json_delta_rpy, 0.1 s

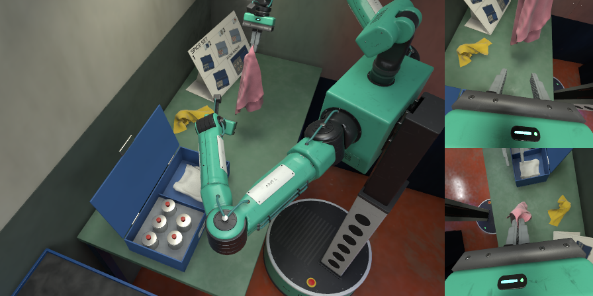R 524 20 1316, -16 44 -88, 94 34 -1, 2. L 447 264 1152, 25 -70 -67, -94 -34 0, 50. Base. Camera -140 946 2135, 42 -46 -78, -75 -66 -1

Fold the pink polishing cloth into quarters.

{"right": {"position": {"x": -0.6, "y": 0.2, "z": -0.9}, "rotation": {"roll": -0.1, "pitch": 0.1, "yaw": -1.1}, "grip": 0.00}, "left": {"position": {"x": 0.4, "y": -0.9, "z": -0.1}, "rotation": {"roll": -0.1, "pitch": 0.1, "yaw": 0.5}, "grip": 0.35}}
